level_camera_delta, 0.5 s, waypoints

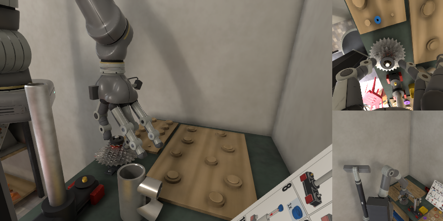R -130 231 448, 0 100 -1, 80 -1 -59, 59, tips 0 -42 176, 30 124 157, 0 40 178, -30 125 157. Camera 320, 1 31 95, 100 -4 0

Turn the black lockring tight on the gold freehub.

R500502499501384501501t500500500i500500500m500500500r500500500
